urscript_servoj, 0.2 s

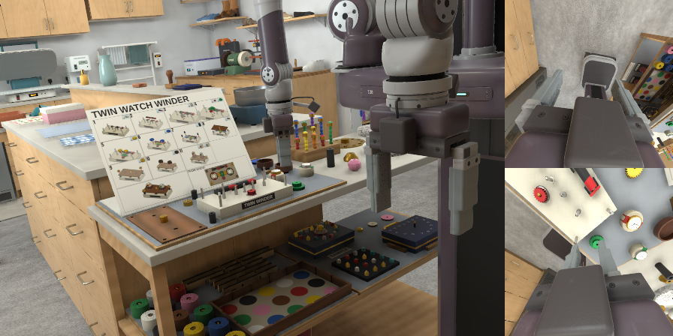R joints 80 19 55 109 -3 -3 -44, 103 -422 100, 0 0 -100, -54 -84 0, 36. L joints -2 20 32 103 0 24 2, 405 175 195, 0 0 -100, 0 -100 0, 94. Torso joints 790. Base. Camera 842 469 401, -56 -79 -26, -79 60 -10
servoj([1.3941, 0.3286, 0.9525, 1.9048, -0.0467, -0.0460, -0.7723]) # right
rq_move(158) # right
servoj([-0.0370, 0.3537, 0.5621, 1.8024, 0.0039, 0.4250, 0.0332]) # left
rq_move(0) # left
set_torso([0.790])
set_base([0.000, 0.000, 0.0000])

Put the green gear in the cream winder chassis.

servoj([1.5171, 0.4144, 0.9632, 1.8738, 0.0142, -0.1178, -1.2672]) # right
servoj([-0.0376, 0.3534, 0.5618, 1.8013, 0.0009, 0.4264, 0.0368]) # left
set_base([0.000, 0.000, -0.0002])
